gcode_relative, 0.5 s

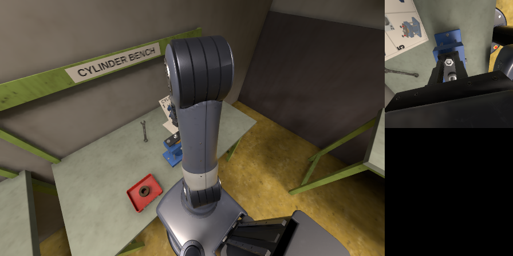R 351 -151 213, 0 0 -100, -100 -8 0, 26. Base. Camera -4 102 780, 46 -42 -78, -68 -73 0

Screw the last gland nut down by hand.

G91 G1 X-0.4 Y-0.5 Z-0.4 A-0.3 B-0.3 C8.1 S0.0
